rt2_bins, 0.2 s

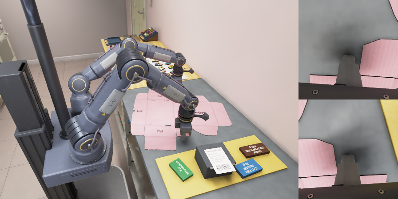R 501 -216 12, 0 0 -100, -35 -94 0, 0. L 649 191 12, 0 0 -100, -34 -94 0, 0. Base. Camera 135 -818 708, 25 79 -56, 95 -31 0

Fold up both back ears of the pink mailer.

0 131 135 130 128 128 128 255 126 121 130 128 128 128 255 128 128 128
